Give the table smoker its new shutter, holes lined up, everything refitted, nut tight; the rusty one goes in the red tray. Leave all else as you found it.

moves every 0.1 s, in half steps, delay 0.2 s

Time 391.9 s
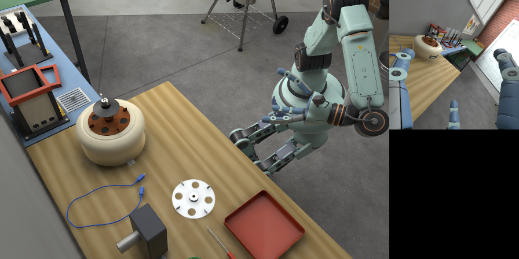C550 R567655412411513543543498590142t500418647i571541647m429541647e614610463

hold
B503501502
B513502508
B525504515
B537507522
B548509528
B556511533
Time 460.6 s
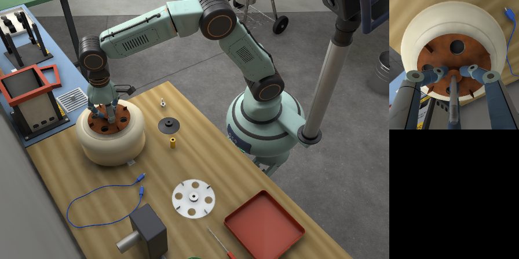C550 R440695429500600500450500413022t500481646i516510646m484510646e522615450

R500440500
R500442500
R500442500
R500440500502498500500
R507440496500496502500
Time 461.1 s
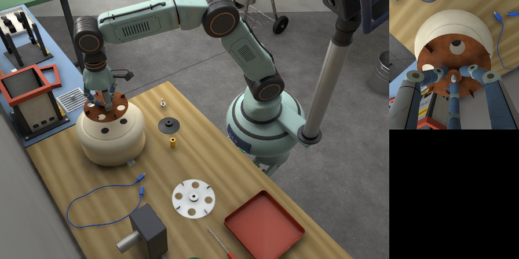C550 R440680429500600500450500413022t500481646i516510646m484510646e524613451

R536448477496494509500
R569460458493490516500
R590476448492490520500
R593492445490490522500
R593498443488490521500m518487489
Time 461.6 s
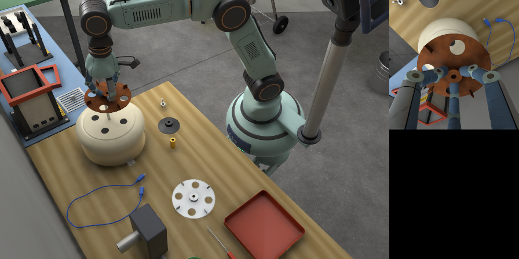C550 R447666424493600497454495411022t500481646i516510646m484510646e534607452

R594498441487490519500
R591498443487490515500
R593498443486490511500
R591498443491490504500
R589498444495490497500
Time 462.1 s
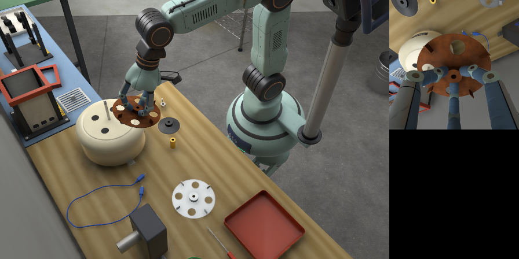C550 R472665408475596486465477409022t500480646i516510646m484510646e562598461

R588498442496490493500
R590498441496488493500
R590498441496488493500
R588498442496490493500
R588498442496490493500
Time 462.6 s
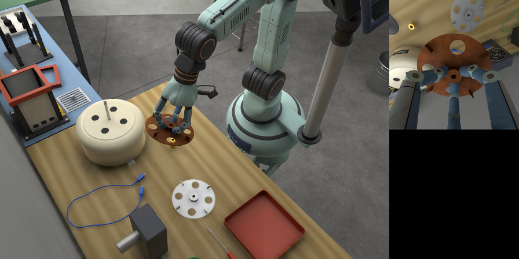C550 R497665393477595478474472407022t500480646i516510646m484510646e569596470

R592498441496488493500
R592498441497488494500t500516492i483488490m518487489
R588498440497490494500
R590500439496490493500
R590502439496488493500
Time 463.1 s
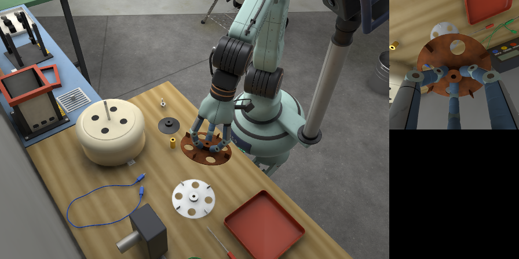C550 R521665377484595474482471406022t500480646i516510646m484510646e565597473

R590510441496488493500
R586520442495488495500
R583536443495488497500
R575550448499486496500
R567566456507486495500
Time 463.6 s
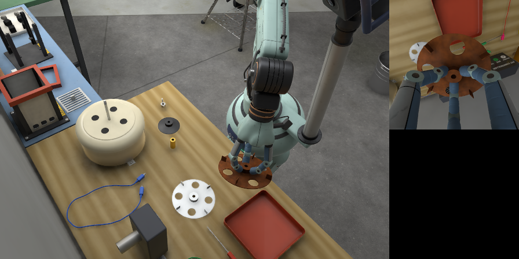C550 R546668361491595469490469406022t500480646i516509646m483509646e560597466

R556580463515486495500
R542592467520488496500
R528594476522488498500
R516590487524490497500
R509582494524492499500
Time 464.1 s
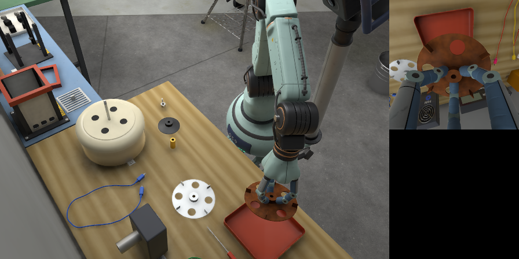C550 R563687350498597478501478403022t500480646i516509646m483509646e560600447

R503556495522494500500
R502536498520496498500
R500516498
hold
R500498502500500500500
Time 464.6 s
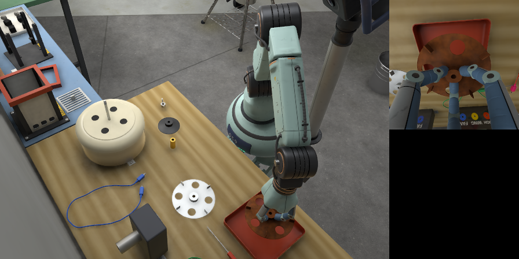C550 R566706348500600499508499400022t500480646i516509646m483509646e561608428

R500498502
R500500500
R498508500
R498522498
R500540498
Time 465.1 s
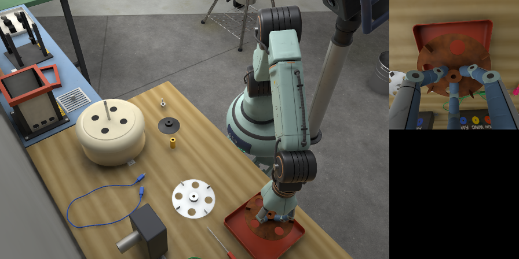C550 R566707348500600500508500400022t500480646i516509646m483509646e561608427

R499554496
R500560498i484488491m517487490
R500558500
R500542500
R500526502
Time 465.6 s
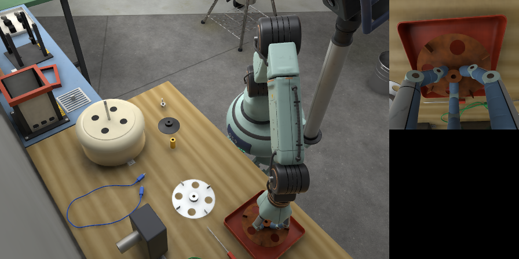C550 R565720348500600500508500400022t500480646i516509646m483509646e561611422

R500510502
hold
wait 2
R500500500
R500504498
R500508500
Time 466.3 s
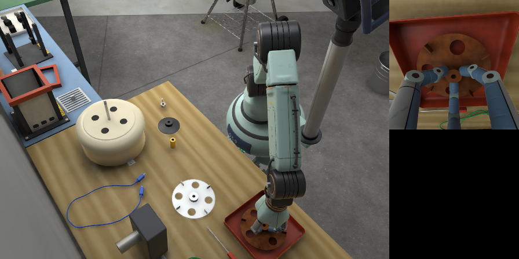C550 R565725348500600500508500400022t500480646i516509646m483509646e560613419

R500508500
R500506500
R500506500
R500508500
R500498500
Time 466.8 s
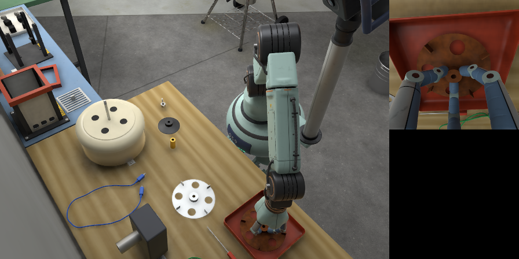C550 R565727348500600500508500400022t500480646i516509646m483509646e560614418

hold
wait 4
Rt500509496i491493495m510492495
Rt500501500i499499500m501499500
R500498500t500498500i502501500m498501500
R500494500t500496500i503502500m497502500
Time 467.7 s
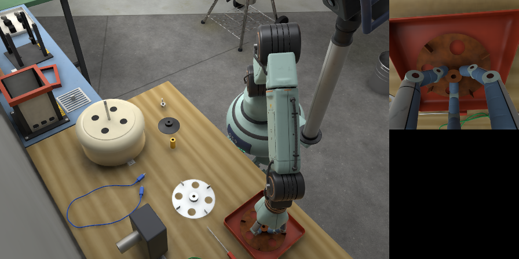C550 R565727347500600500508500400023t500480646i517509646m483509646e560614418

R500486500t500492500i507504500m492504500
R500474500t500492500i507504500m492505500
R500452500500502500500t500495500m495503500
R496432503500506500500
R485418509492514502500
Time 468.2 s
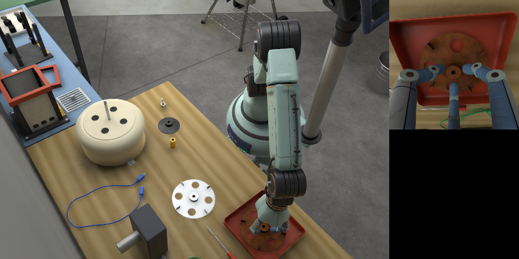C550 R565723347500600500507500400040t500471647i524513646m475514647e560613419

R469414516484520501500
R447428529480524502500
R428450539478524502500
R415474543476522505500
R409490546477520507500
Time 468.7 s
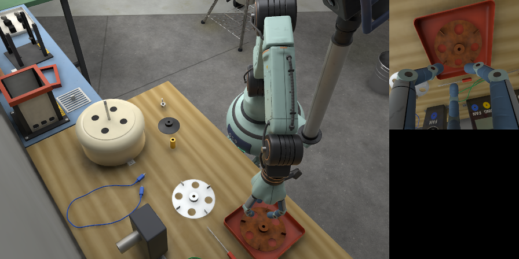C550 R557702352498599487491487401043t500470646i525514646m475514647e559604436

R409498546481520508500
R407500547485520507500
R409504544499520504500
R408510542512522498500
R416532537519522492500
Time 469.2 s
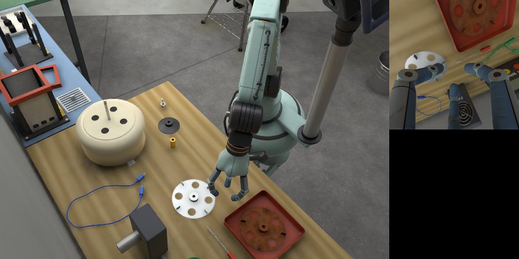C550 R532700364489595471474470408043t500470646i525514646m475514647e558599455

R427554531522524489500
R451566520522522488500
R472568512520518488500
R487554505518512490500
R496536501517508491500
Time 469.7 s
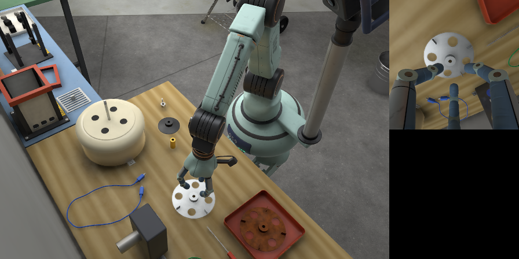C550 R513712373495599490454489412043t500470646i525514646m475514647e552603445

R500516498511504494500
R500504500
hold
hold
R500508500i499500500m501500500
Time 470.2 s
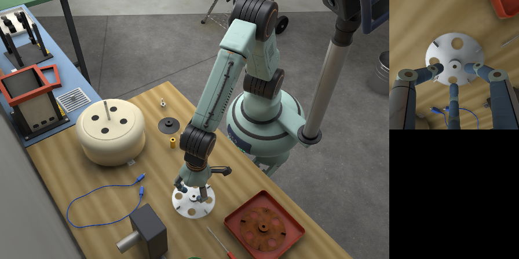C550 R512719373500600500449500414043t500470646i525514646m475514647e546607436

R500520498t500505499i494497498m506497498
R500532498t500501500i499500500m501500500
R500540500t500506498i492496497m508495497
R500534500t500500501i501501501m498501501
R502524500i502501501m498501501
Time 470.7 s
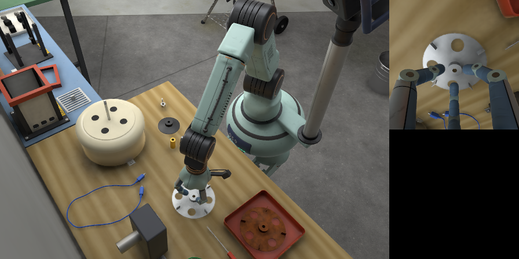C550 R512724373500600500449500414037t500473646i523513646m478513646e545609434

Rt500498501
R500502500
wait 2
Rt500505500i496498500m504498500
hold
R500502500t500505500i496498500m504497500
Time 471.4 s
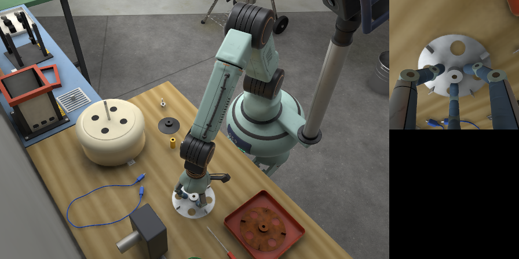C550 R513728373500600500449500414039t500473646i524514646m476514647e544610432

Rt500505500i496498500m504497500
Rt500505500i496498500m504497500
Rt500505500i496497500m504498500
Rt500503498i497498498m504498498
Rt500509496i489493494m511493494
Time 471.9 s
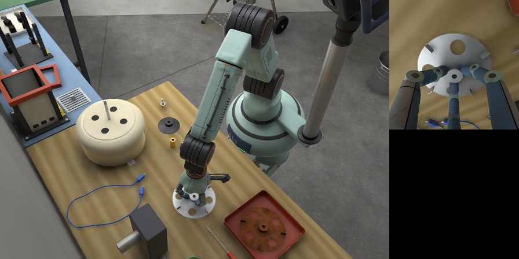C550 R513728373500600500449500414026t500480647i519511647m482510647e544610432

Rt500514492i482489489m518489489
Rt500516492i480488488m520488488
Ri481489489m519489489
hold
R498496498
R498486498
R500470500498500500500
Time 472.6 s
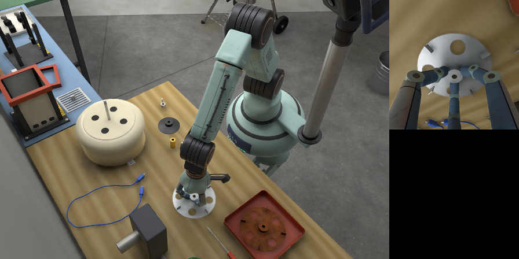C550 R513729373500600500449500414023t500481646i517511646m484510646e544610432

R502444502493500505500
R500420502485500509500
R500402502482500512500
R500392502480500512500
R499392504482498512500i482488490m518488490
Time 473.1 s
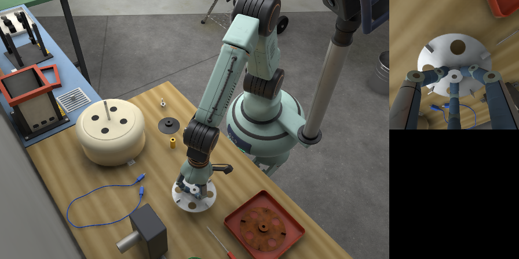C550 R512715373495600493449491414023t500481646i517511646m484510646e548606439

R492390510482498514500
R483392516482500514500
R472398524486502513500
R458406533494502509500
R445418543501500506500
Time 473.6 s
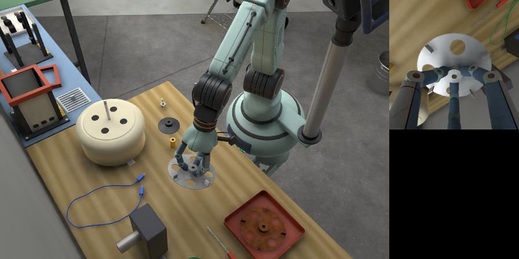C550 R509685375483596476452471417023t500481646i517510646m484510646e560598460

R433434552503500506500
R424450558505502507500
R417466563505502507500
R415480566507502507500
R413490566507502507500
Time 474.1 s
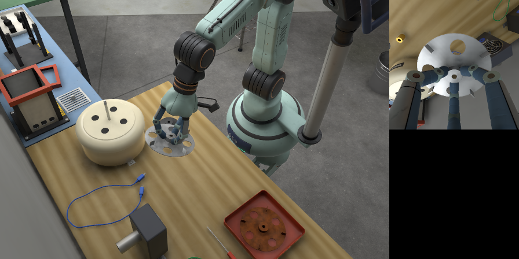C550 R492667388477594477453468417023t500481646i517510646m484510646e565597466

R413496566507502507500
R412500568510502500500m517487489
R411500566515502493500
R407502567518502486500
R409502567517500482500
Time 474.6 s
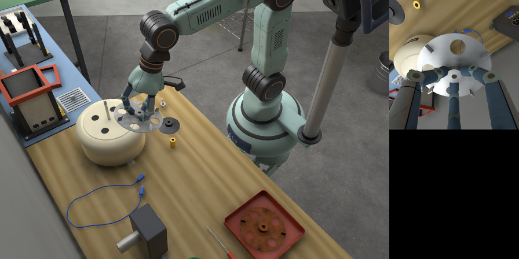C550 R469665407475596484453474416023t500481646i517510646m483509646e561598460

R411500566515500481500
R413502564512500479500
R425520555510500480500
R445538541509500482500
R472536522506502491500i484488490m518488489
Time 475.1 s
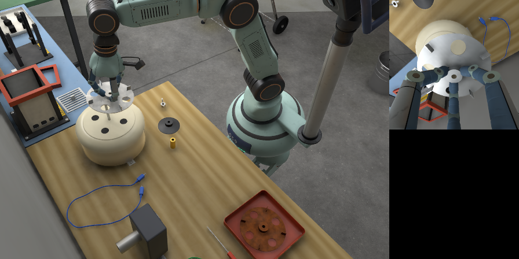C550 R445665425493600497450494413023t500481646i517510646m483509646e535607452

R491528506
R502514500
R502504500500500500500
hold
hold
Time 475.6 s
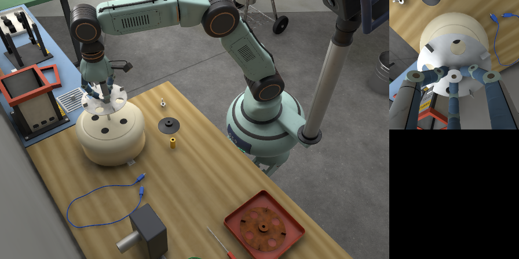C550 R440673429500600500449500414023t500481646i517510646m483509646e524613451

hold
R500502500500498500500
R498506500500496500500
R498510500500496500500
R500508500
R502508500
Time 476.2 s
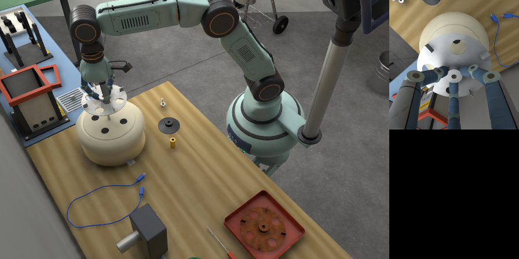C550 R440674429500600500451500413023t500481646i517510646m483509646e524614451

R502508500
R500508500i484487490
R500506500
R500504500
hold
